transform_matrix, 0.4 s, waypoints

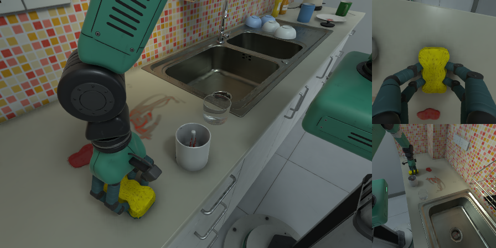R 370 441 881, 2 0 -100, -17 99 0, 41, tips 18 -29 148, 18 29 148, -18 28 148, -18 -28 148. Camera 139 531 1262, 48 -57 -67, -75 -66 2
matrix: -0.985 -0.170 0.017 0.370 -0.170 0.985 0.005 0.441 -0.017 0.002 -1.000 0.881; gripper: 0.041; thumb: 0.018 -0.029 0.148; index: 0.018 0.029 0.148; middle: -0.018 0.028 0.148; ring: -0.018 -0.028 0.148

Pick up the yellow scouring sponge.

matrix: -0.927 -0.374 0.016 0.430 -0.373 0.928 0.009 0.457 -0.018 0.002 -1.000 0.910; gripper: 0.026; thumb: 0.018 -0.024 0.147; index: 0.018 0.022 0.146; middle: -0.018 0.022 0.146; ring: -0.018 -0.021 0.146
